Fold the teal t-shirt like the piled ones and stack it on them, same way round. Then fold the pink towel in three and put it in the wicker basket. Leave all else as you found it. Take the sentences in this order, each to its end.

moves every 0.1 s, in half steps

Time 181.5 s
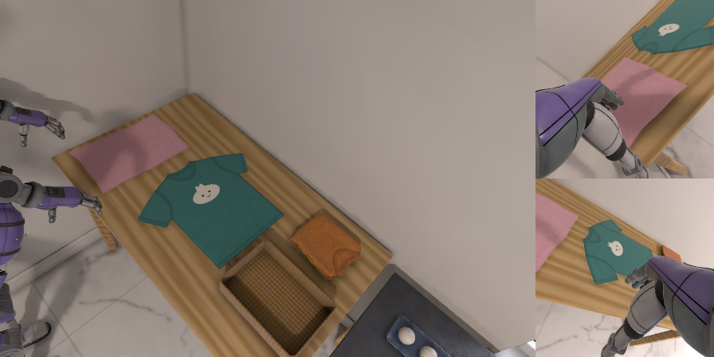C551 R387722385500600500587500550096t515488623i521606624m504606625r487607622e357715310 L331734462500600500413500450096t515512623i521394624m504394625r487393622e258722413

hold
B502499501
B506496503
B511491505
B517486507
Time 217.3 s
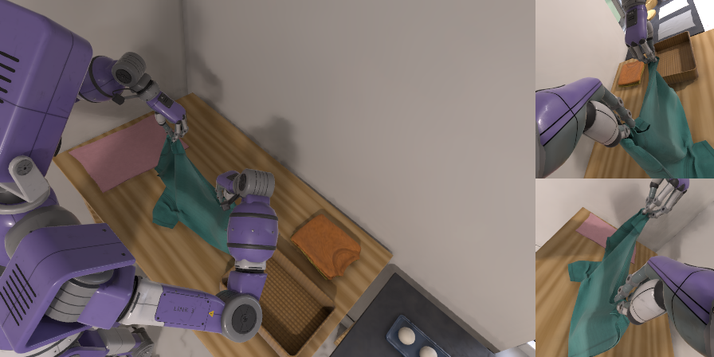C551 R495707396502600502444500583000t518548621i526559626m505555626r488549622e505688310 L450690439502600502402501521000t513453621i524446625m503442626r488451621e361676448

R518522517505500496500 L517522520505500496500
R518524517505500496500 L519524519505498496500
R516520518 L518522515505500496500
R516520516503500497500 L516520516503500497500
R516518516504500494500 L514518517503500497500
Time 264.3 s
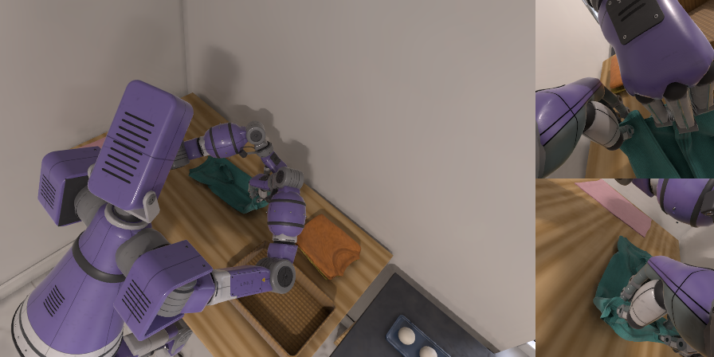C551 R520751431503600496428505569000t517543622i524557625m503559626r487552622e533730351 L534751451503600497413504549000t519456621i525440625m505441625r487446622e445722448

R473464521496500495500t504527486m501487494r500499500 L473464521494500496500
R468466525496500495500 L468464525494500496500
R465470528494500496500t501529485i491482492r500499500 L466466526494500496500
R463476529494500494500m502490496r500499500 L463476529494500496500
R461482529494500494500i492483492r500499500 L463482529494500494500
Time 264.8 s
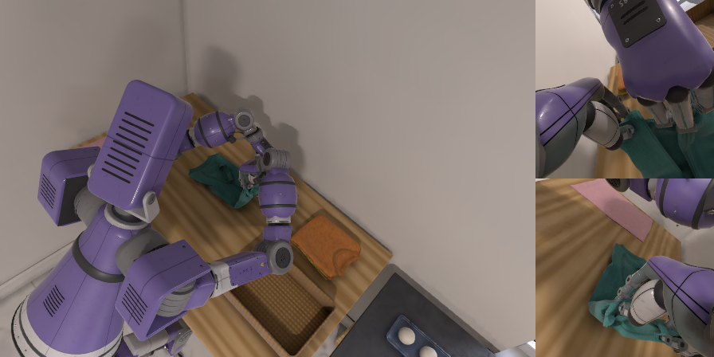C551 R511743438509599491428513568000t515548620i525555625m503557625r487551622e531724362 L525743458508599492413511549000t519456621i525440625m505441625r487446622e437721454

R460486532494500494500i494480491r500499500 L459486530493500492500
R457488535493500492500i495480491r500499500e484468543 L456488533491500492500
R455492536493500492500m501487494e486460540 L455492536491500492500e457504518
R454496534493500492500t505524487r500499500e478466543 L456496533491500492500
R456504533493500492500i497479490 L458504532493500492500
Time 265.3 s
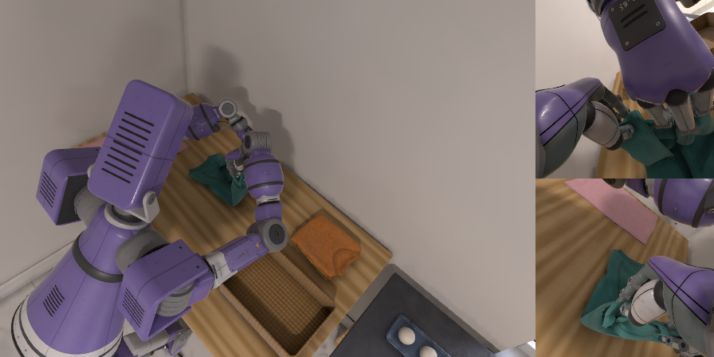C551 R499740448516597484430523567000t512548620i522556626m504558627r487550622e526716374 L514740466516598485414521547000t519456621i525440625m505441625r487446622e426724458

R460512532494500494500 L458512532494500494500
R459520530494500494500i497478490 L458520532492500494500t501476487
R461526529494500494500t506524486r500499500 L461526529491500492500
R465530528494500494500 L464530526494500494500i495521491
R464530526494500494500t506525486m500485493e469488529 L466530526494500494500
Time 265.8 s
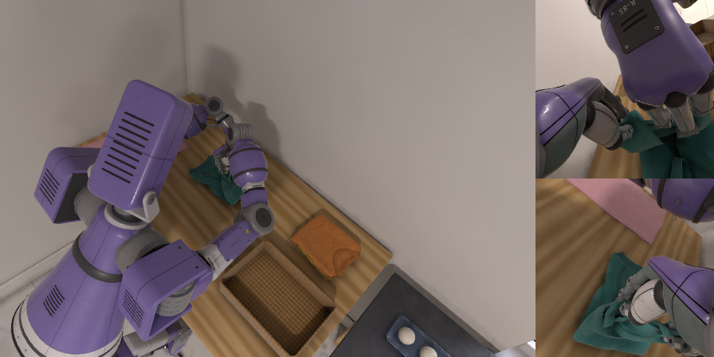C551 R489747455522595477431532565000t513548621i523555626m504558627r487549622e516714384 L503746474522595479416530546000t517455621i520440625m505441625r487446622e417728459

R467530523496500493500e476480524 L470530524494502494500i497522491
R471528522496500495500e478480522 L471528522496500495500
R473526519497500497500e477482520 L473528519497500497500
R474528519497500497500i497477490e476484518 L474528519497500497500t503476487
R476526518499500496500e476484518 L476526518497500497500
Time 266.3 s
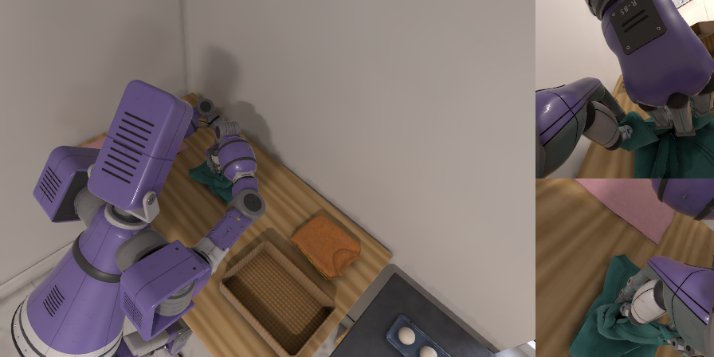C551 R481755461526593473433538564000t512548621i522555626m501557627r487548622e509709390 L496754480526593475418535545000t516455621i517440626m505442625r487446622e412732458

R480528515499500496500t507526486i497477489r500499500e478488516 L480528515497500497500r500501500
R481526514m503486493e476490518 L481528514
R481528514497500499500e472490517 L481528514497500499500
R481526514497500497500e469490516 L481526514497500497500
R483526514t507526485m503485492e471498514 L483526514
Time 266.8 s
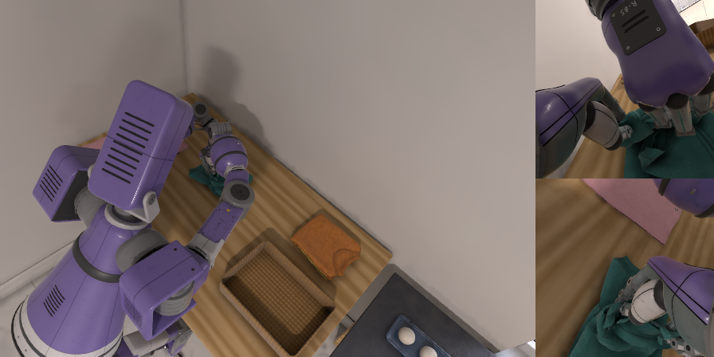C551 R477762465529591471434541563000t512548621i523555626m502557627r487548622e501705395 L491762484529592472419539544000t516455621i517440626m505442625r487447622e410733458

R485528511499500498500 L485526511497500499500
R486526509497500499500 L487526511497500499500
R491516505 L492518507499500498500
R497506503
hold
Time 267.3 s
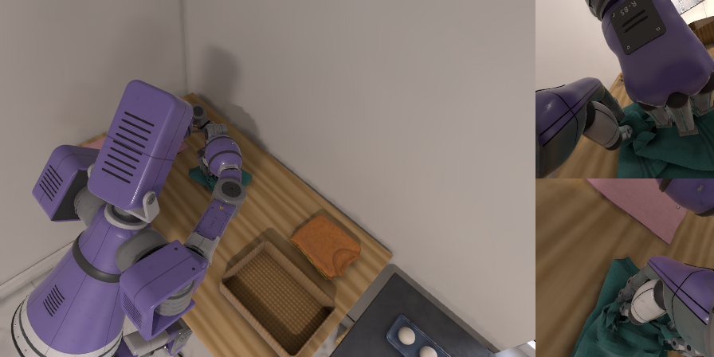C551 R474766467530591470435542563000t513548621i523555626m503558627r487548622e495707397 L489766485530591471419540543000t516455621i517440626m505442625r487447622e410734457

R500500500
hold
Rt507525486 Lt503476488m500510496
Rt505516492i497485493m501490494r500504500 Lt502485493i502518493m500507497r500498500
Rt503498500i498497497m501498497r500510501 Lt500500501i502508497m500502499r500494500
R500500500499500498500t503487503i498504499m501502498r500509500 Lt499510503i502501499m500498500r500493499
Rt503484503i498505499m502502498r500508499 Lt499511503i503500500
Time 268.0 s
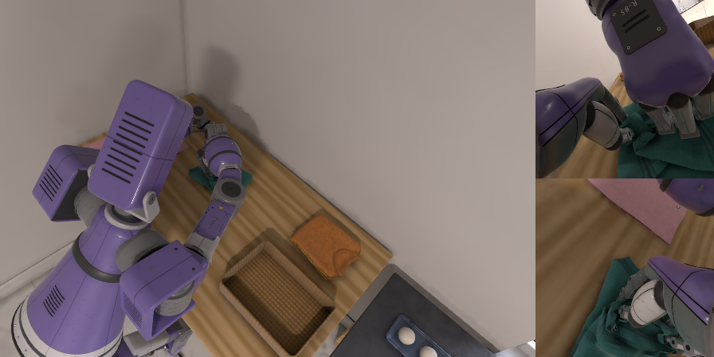C551 R474766467530590470435543563003t514541623i521558625m504559626r487557622e495707397 L489766485530591471419540543006t515462623i519441625m504441625r487441621e410734457

Rt503485504r500505499 Lt499510502i503498500m499498500
Lt500505501
Rt500499500 Lt500501500i500499500
Rt500499499i501503500m499504500r500504500 Lt500502500i499496500m500497500r500496500
Rt500497499i501505500m499506500r500506500 Lt500505500i500494500m500494500r500494500
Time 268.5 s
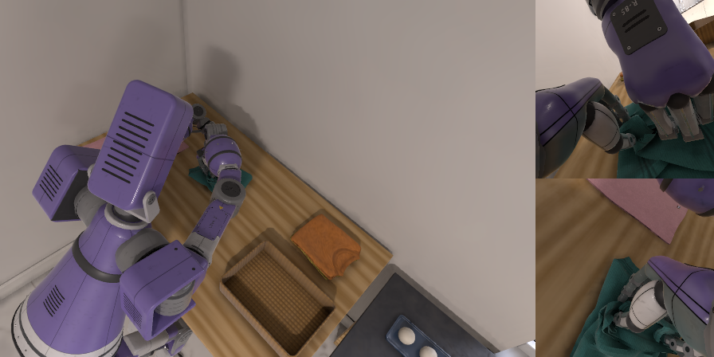C551 R474766467531590470435543563015t515531624i521562625m504561625r487561621e495707397 L489766485530591471419540543015t515468624i521439625m504439625r487439621e410734457

hold
hold
Rt500496500i500503500m500503500r500503500 Lt500503500i500498500m500498500r500497500
Rt500494500i500506500m500506500r500506500 Lt500506500i500494500m500495500r500494500
Lt500505500
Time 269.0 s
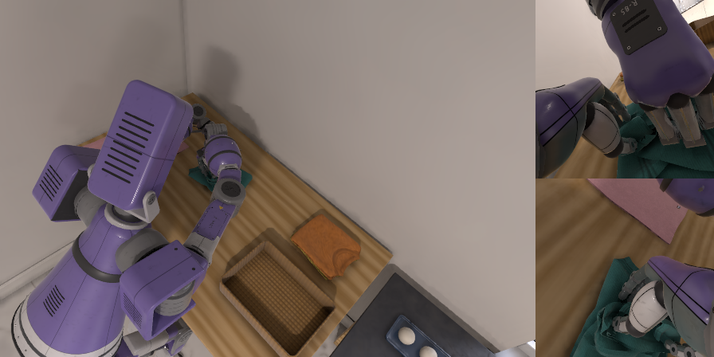C551 R474766467531590470435543563031t515524624i521570625m504570625r487570621e495707397 L489766485530591471419540543031t515476624i521430625m504430625r487430621e410734457

hold
hold
hold
R498500501503500503500t500496500i500504500m500503500r500504500 L498500501t500503500i500497500m501497500r500497500
R489496506511498509500t500494500i500505500m500505500r500505500 L491500505504500505500t500505500i500495500m501495500r500495500
R482488508517498513500 L486498509507500508500m500495500
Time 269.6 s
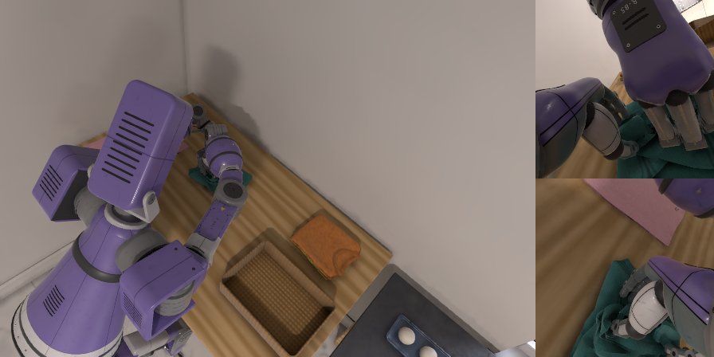C551 R473766467528592473433539564041t515519624i521575625m504575625r487576621e497707396 L488766486529592472419539544040t515480624i521425625m504426625r487425621e409734458

R485468500516500516500e547488483 L486496509509500508500
R494450494513500515500e554474478 L488496508509500508500
R500446487513502513500e553476477 L490490507507500508500
R500450485510504512500e545480477 L490484507504500507500
R501458483507508508500e539478479 L492478507504500505500
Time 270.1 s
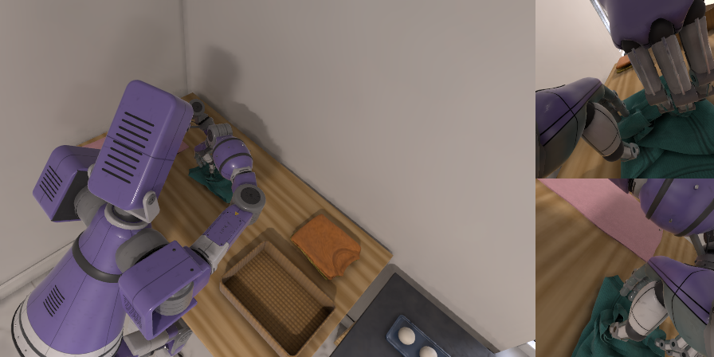C551 R471754466516598486430522568045t515517624i521577625m504577625r487577621e510703390 L484764488522595479416530546045t515483624i521423625m504423625r487423621e407732459

R503466482506512504500e535484478 L493474504506500504500
R506470479506514504500e536488476 L494472502506500504500
R509470476504516505500 L496472501504500505500
R514472472503516503500 L498476501504500507500
R517472469505514503500 L498476501506500506500
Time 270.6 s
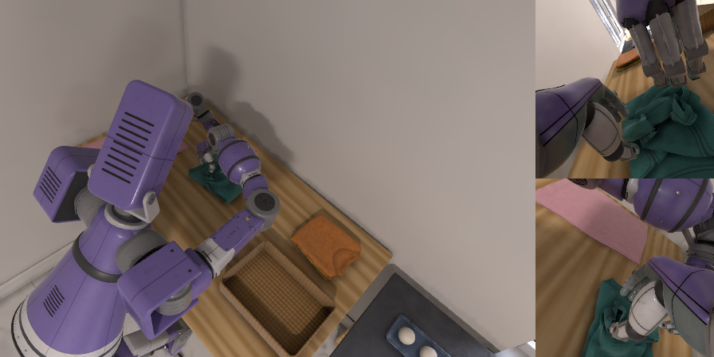C551 R472746460511599489440515578045t515517624i521577625m504577625r487577621e520699384 L483757489517597483415523547045t515483624i521423625m504423625r487423621e405729461

R519474467505514503500 L499478498506500506500
R522474464504514505500 L503478495506500506500
R525476459504516505500 L504478494506500506500
R528480455505516503500 L504478492506500506500
R530482455505514503500 L506480492506500506500
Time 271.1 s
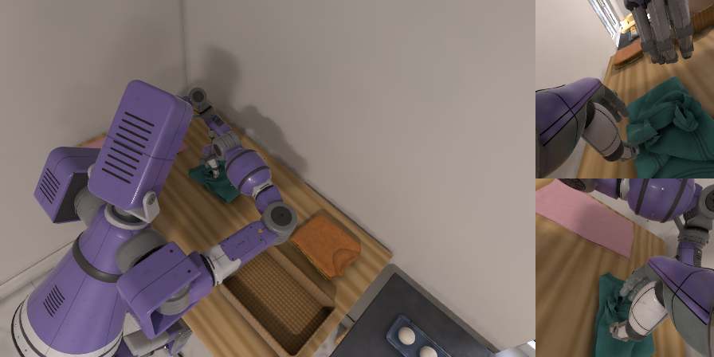C551 R478739450506600493451509587045t515517624i521577625m504577625r487577621e531697372 L483751488511599489414515548045t515483624i521423625m504423625r487423621e405726462

R533482452503514503500e541490443 L508480491507500508500
R537484450503514503500 L510478491507500508500
R539486445503514503500 L509478489506500506500
R541490443503514503500 L510480486506502506500
R542492442505514503500 L512480486506502506500
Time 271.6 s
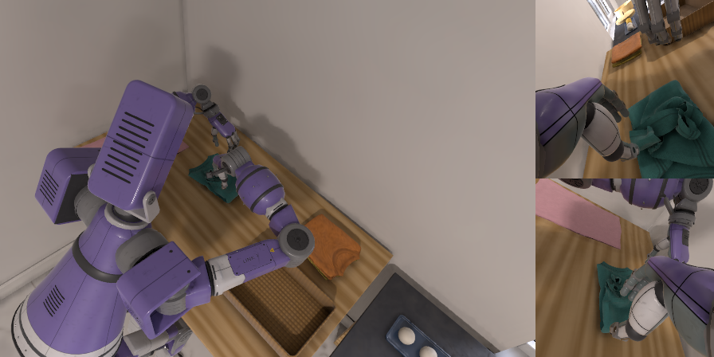C551 R487735437503600497462504592045t515517624i521577625m504577625r487577621e541696355 L485746486505600495413507549045t515483624i521423625m504423625r487423621e408723463

R545494437505516503500 L515478487506500506500
R542496440503514503500e523498421 L512480486506500506500
R526498464 L508490491
hold
hold
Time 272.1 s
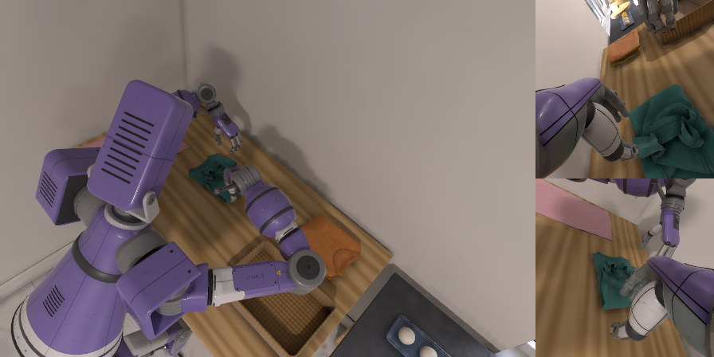C551 R496734424501600500472500596045t515517624i521577625m504577625r487577621e546696340 L487741483500600500413500550045t515483624i521423625m504423625r487423621e410721464

R499502503500500500500
hold
hold
R510500493501498502500 L502502493500492500500
R522502484503494503500 L505504488500484500500
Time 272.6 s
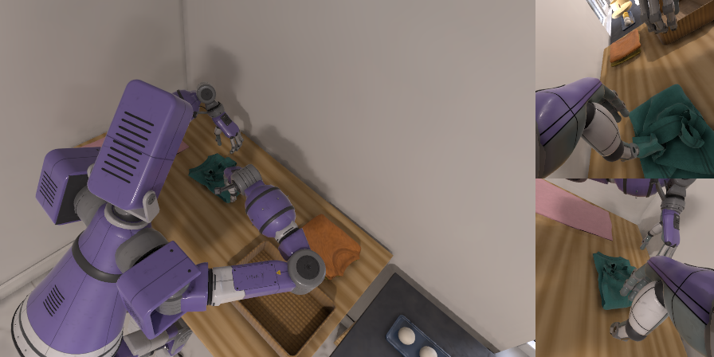C551 R497734424500600501471500596045t515517624i521577625m504577625r487577621e546696339 L488742483500600500412500548045t515483624i521423625m504423625r487423621e410721463

R527504481506492504500 L504504486500480500500
R527504481506492504500 L503504484500480500500
R526504483506492504500 L506504486500480500500
R528504483504492505500 L506506486500480500500t500503500i500498500m500498500r500497500
R529506485504492505500 L505506484500478500500i500497500m500497500
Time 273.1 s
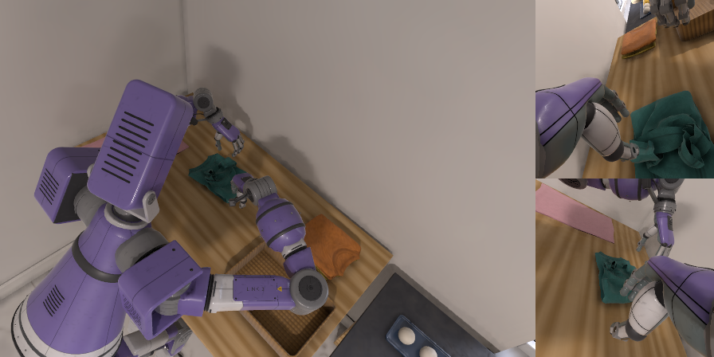C551 R504735419496600505464493593045t515517624i521577625m504577625r487577621e547699327 L489743479500600500405500530046t514483624i521422625m504422625r487422621e406725463

R531506484506490504500 L505508484500476500500
R531508486506490506500 L507508483500476500500e485506499
R531508486506490506500 L507508483500474500500
R529508491506490506500 L507510483500472500500
R525510494506488506500 L505510484500472500500t501503500i499498500m500498500r500497500
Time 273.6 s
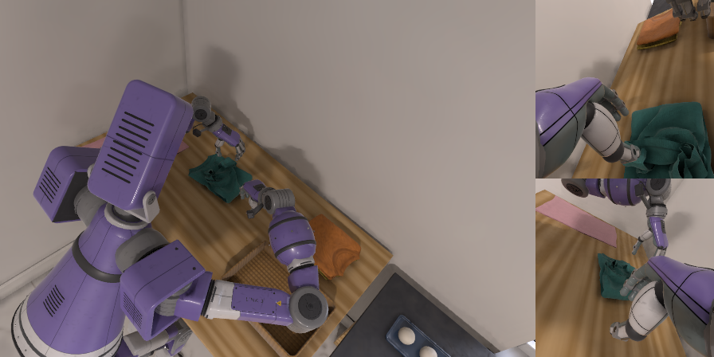C551 R512737415490599511456486589045t515517624i521577625m504577625r487577621e547703318 L491745474500600500400500506050t514485624i521420625m504420625r487420621e402727462

R525512500506488506500 L505512484500470500500t501504500i500497500m500497500r500496500
R520512504508488506500 L506512486500470500500
R516512510508488506500 L508512485500470500500
R514512512509488503500 L508512485500468500500
R515514514509488503500e499512509 L506512486500468500500
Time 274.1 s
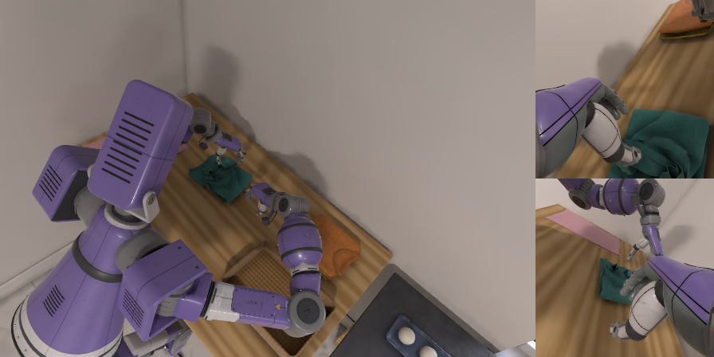C551 R517740417483597517447477581045t515517624i521577625m504577625r487577621e546707318 L492748470500600500403500477057t515489624i521417625m504417625r487416621e401731460

R518516515510488505500e499512511 L504514486497468499500t500502500i500498500m500498500r500498500
R518518517510488505500 L505514490497470499500t500504500i500496500m500496500r500496500
R517518520509488503500 L507512489497470499500
R517516522509490503500 L507512489497470497500
R517516522509490503500 L505514490495472497500
